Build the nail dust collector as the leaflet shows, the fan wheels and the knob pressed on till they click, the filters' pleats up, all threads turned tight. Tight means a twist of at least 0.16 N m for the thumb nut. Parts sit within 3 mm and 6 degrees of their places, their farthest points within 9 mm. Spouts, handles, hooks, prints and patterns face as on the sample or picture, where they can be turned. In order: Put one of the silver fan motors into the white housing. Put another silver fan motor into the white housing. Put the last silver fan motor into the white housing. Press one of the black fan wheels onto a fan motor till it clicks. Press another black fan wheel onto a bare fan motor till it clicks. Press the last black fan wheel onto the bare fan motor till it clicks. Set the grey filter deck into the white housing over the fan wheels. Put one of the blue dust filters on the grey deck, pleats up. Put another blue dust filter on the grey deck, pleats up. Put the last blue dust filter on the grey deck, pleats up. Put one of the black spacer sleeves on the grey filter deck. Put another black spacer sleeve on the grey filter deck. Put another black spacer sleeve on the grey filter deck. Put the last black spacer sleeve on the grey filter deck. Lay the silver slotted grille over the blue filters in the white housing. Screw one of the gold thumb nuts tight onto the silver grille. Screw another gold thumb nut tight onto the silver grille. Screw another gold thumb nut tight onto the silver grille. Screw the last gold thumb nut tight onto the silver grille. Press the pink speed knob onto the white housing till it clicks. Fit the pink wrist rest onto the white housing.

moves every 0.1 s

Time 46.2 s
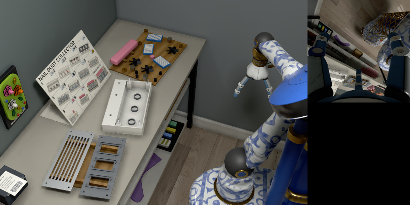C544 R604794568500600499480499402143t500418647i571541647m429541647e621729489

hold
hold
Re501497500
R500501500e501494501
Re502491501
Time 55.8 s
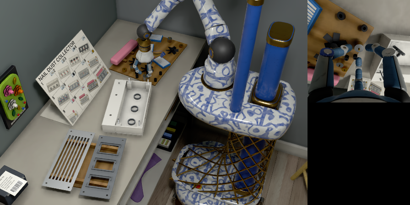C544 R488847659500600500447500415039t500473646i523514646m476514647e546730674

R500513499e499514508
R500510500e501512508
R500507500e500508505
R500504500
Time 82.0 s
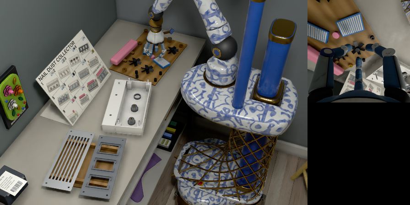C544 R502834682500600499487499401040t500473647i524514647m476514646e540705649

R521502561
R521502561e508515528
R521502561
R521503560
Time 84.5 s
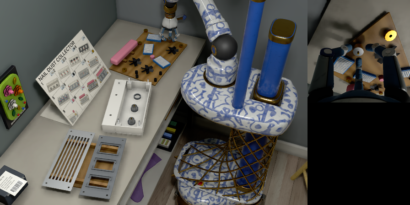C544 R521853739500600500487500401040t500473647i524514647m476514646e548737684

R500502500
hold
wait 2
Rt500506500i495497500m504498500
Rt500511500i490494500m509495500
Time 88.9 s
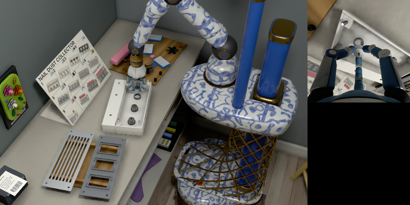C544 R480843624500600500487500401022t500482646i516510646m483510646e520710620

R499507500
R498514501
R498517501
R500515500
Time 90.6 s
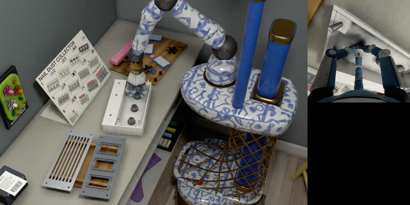C544 R479854625500600500487500401024t500482646i517510647m482511646e513717621

Rt500498500i501501500m499501500
R500499500t500498500i502501500m498501500
R500498500t500497500i502501500
R500496500t500493500i506503500m495503500
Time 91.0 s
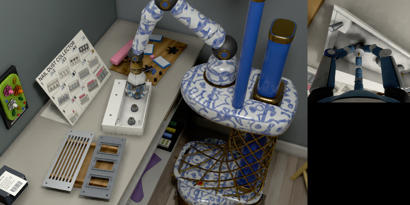C544 R479854625500600500487500401029t500479647i519511647m480512646e513717621

R501494500
R501488500m497502500
R501481501e512488496
R501470506500499500500t500499500e520481498
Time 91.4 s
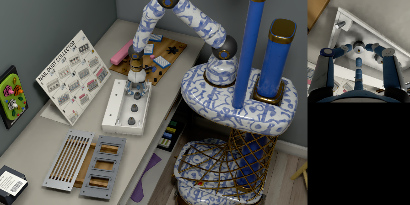C544 R479850625500600500487500401039t500473647i524514647m476514646e517713621

R503461512500498500500e526476503
R507464527500497500500e526479512
R510474540500496499500
R511487549500496499500
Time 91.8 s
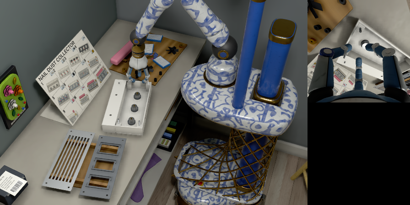C544 R481835635500600500492500400040t500472647i524514647m476514646e527705625

R512497552500496499500
R512505553501496499500
R512510552501496500500
R511513549501497500500
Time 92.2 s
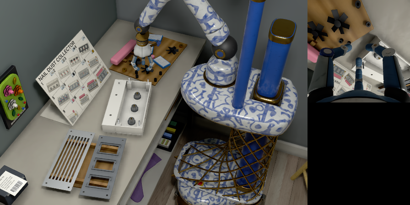C544 R486836657500600500498500400040t500472647i524514647m476514646e530707638

R511515546500497500500
R509518538501497500500
R507520530501498500500
R504519518
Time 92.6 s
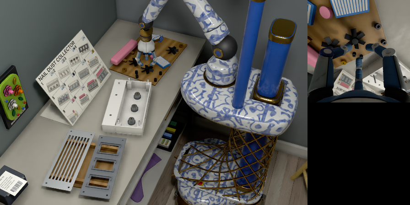C544 R490844673500600499502499400040t500472647i524514647m476514646e529713650

R502516509500499500500
R501509503
hold
hold
hold
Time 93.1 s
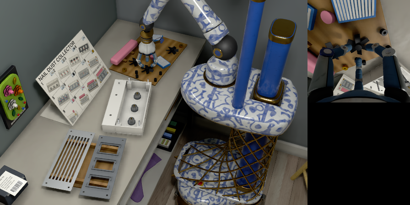C544 R490848676500600499503499400040t500472647i524514647m476514646e528716653

hold
R499504500
R499508500
R499511500501501500500
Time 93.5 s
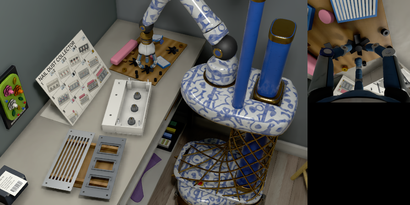C544 R490850676500600499502499400040t500472647i524514647m476514646e527717653

R500511499
R500509499
R500507500
R500505500
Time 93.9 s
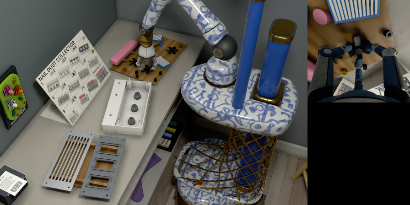C544 R490854676500600500502500400040t500472647i524514647m476514646e525720654

R500504500
hold
hold
hold
Rt500506500i495497500m504497500
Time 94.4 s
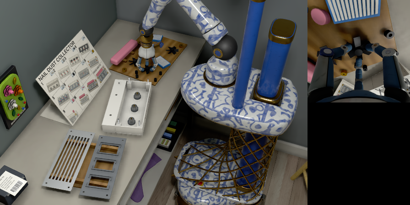C544 R490855676500600500502500400040t500472647i524514647m476514646e524721654

Rt500511500i490494500m509494500
Rt500512500i489494500m510494500
Rt500512500i489494500m511494500
Rt500504499i494497498m505497498
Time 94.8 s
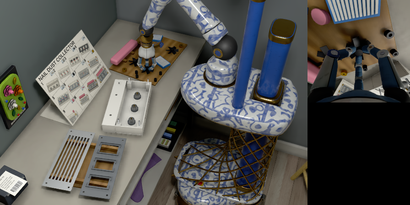C544 R490855676500600500502500400018t500484648i515509648m485509648e524721654

Rt500512494i484490490m515491491
Rt500520487i473484479m525485481
Rt500524485i471483476m529484478
R500495500
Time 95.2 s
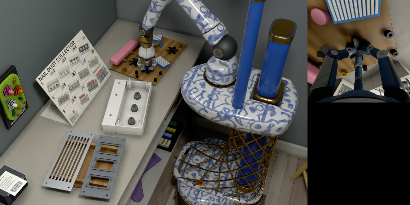C544 R490855676500600500502500400015t500485646i513508646m486507646e524721654

R500487500
R500475498t500522486i472482477e510483490
R500464495500501500500e514476484
R498456487500502500500e517472478
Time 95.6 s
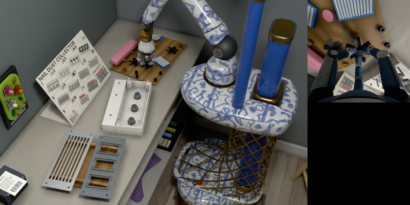C544 R489845675500600500501500400015t500485646i513508646m486508646e528714650

R496453475499502500500e519470471
R493460462499502500500
R490473449499502500500
R489488442499502500500
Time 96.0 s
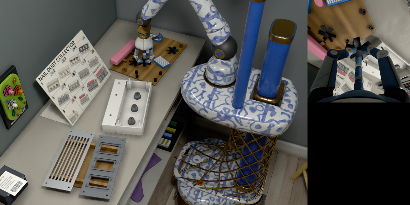C544 R486828657499600500498500400015t500485645i513508646m486507646e535703637

R488500439499502500500
R488506439499503500500
R488509438
R489509438499502500500
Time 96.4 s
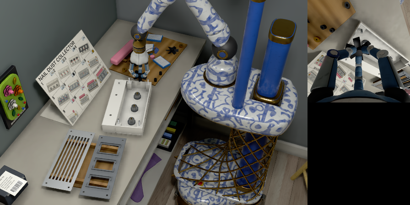C544 R482831631500600500494500400015t500485645i513508646m486507646e531702625

R489509439499503500500
R488508439
R488508439499502500500
R489509441499502500500
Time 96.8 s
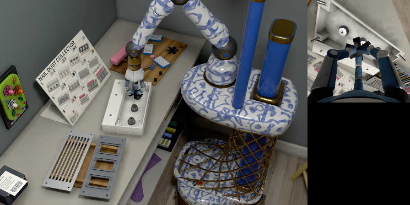C544 R478834605500600500490500400015t500485645i513508646m486507646e526705612

R490509445499502501500e489510466
R491510451500502501500e491511469
R493510458e491511476
R494510469499501500500e492511483
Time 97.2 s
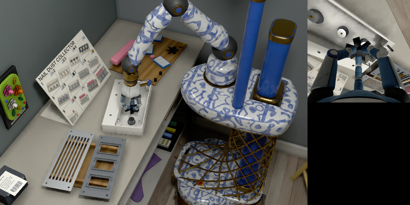C544 R474839585500600501488501401015t500485645i513508646m486507646e522709599

R496510480t500522487i473481477m529485478
R498508489
R499504495
R500501499
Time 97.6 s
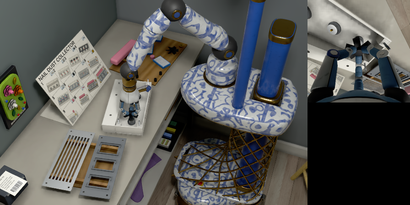C544 R474842581500600500488500401015t500485645i513508646m486508646e519712596

hold
hold
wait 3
R501506501
R501512502
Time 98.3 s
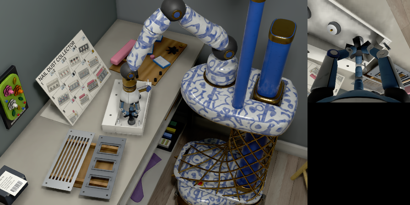C544 R474842581500600500488500401015t500485645i513508646m486508646e519713596

R500512502
R500509501
R501506500
R500505499
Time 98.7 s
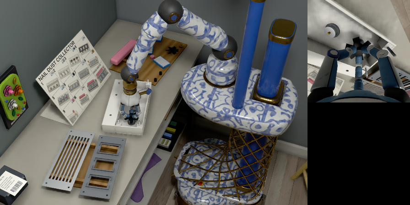C544 R474847582500600500488500401015t500485645i513508646m486508646e517715595

R500504500
R500504500
R500505500
R500505500
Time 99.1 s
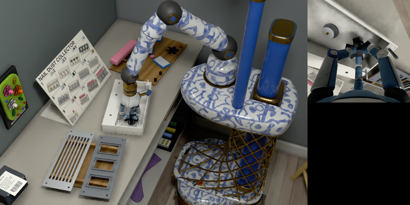C544 R474849582500600500487500401015t500485645i513508646m486508646e515717595

hold
hold
hold
R500504500
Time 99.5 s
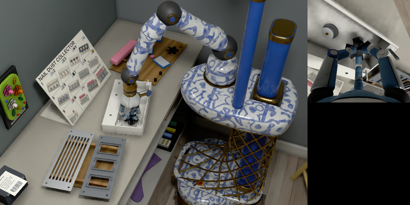C544 R474849582500600500487500401015t500485645i513508646m486508646e515717595

R500507500
R500510500
R501512500i472484479m528484479
R501514500
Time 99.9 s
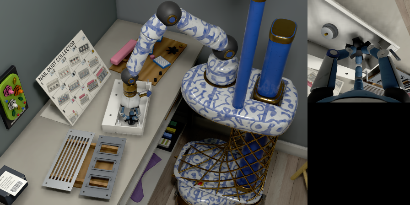C544 R474850582500600500487500401015t500485645i513508645m486508645e515717595

R501515500
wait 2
R501513500
R501510500
R501507500
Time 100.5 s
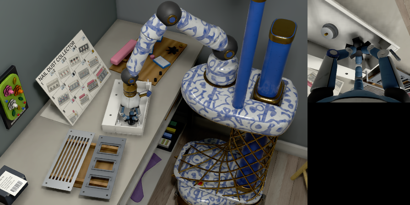C544 R474850582500600500487500401015t500485645i513508645m486508645e515718595

R501504500
hold
hold
R501503500t500517491i478487486m522488486
Rt500506497i492495496m508495496
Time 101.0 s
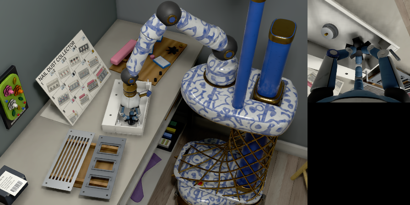C544 R474850582500600500487500401015t500485645i513508645m486508645e515717595

R501502500t500499500i501500500m499500500
Rt500499500i501501500m499501500
R500501500t500499500i502501500m499501500
Rt500498500i502501500m499501500
R500500500t500495500i505502500m496503500
R501498500t500493501i506503501m495504501
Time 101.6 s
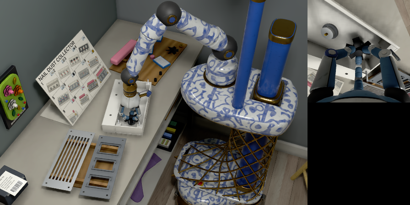C544 R474850582500600500487500401021t500482645i515509645m484509646e515717595

R501491500
R500484503
R500479516
R500478533500499500500
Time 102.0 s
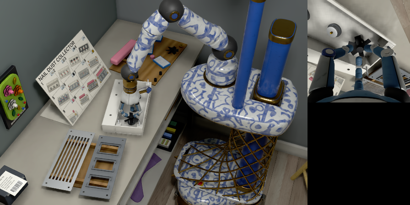C544 R474844584500600500488500401032t500476646i520512646m479512646e518713597

R500481549500497500500
R500485557501497500500i500500501
R500489560501497500500
R501491561501497499500
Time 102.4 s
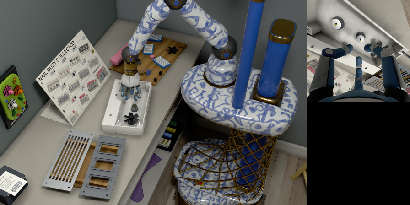C544 R473837606499600500492500400033t500476646i521512647m479512646e522708612

R501491562501496499500e506497531
R500491562500496500500e506498530
R500492562500496500500
R500492562501497500500
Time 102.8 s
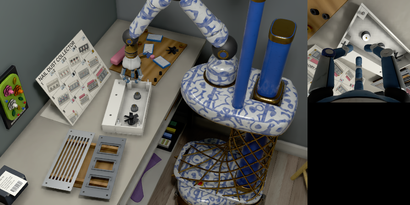C544 R473833632500600499498499400033t500476646i521512647m479512646e524707625

R501492561501497499500
R500491561501496500500
R500491562501496500500
R501493562501496500500
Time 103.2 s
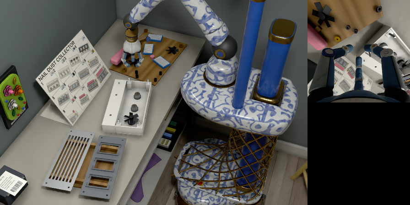C544 R473830658500600499503499400033t500476646i521512647m479512646e527709638

R501498561501497500500
R500505559501497500500
R500516552501497500500
R500527542501497500500
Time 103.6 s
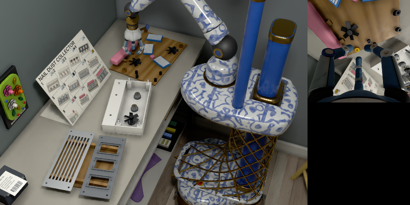C544 R472831681500600500507500400033t500476646i521512647m479512646e527716652

R500532527501498500500
R499533515501498500500
R499527506
R500520502
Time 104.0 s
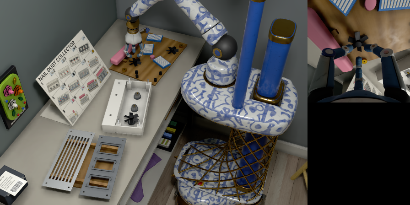C544 R472844691500600500511500401033t500476646i521512647m479512646e523727659

R500510500
R500503500e497502498
Re498500497
R500500499500499500500
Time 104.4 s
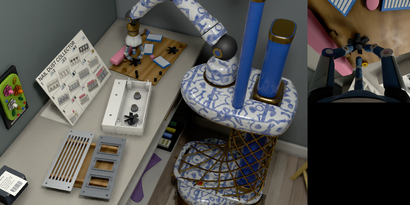C544 R472848691500600500511500401033t500476646i521512647m479512646e522728659

hold
R500500500
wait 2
R500504500500501500500
R500509500
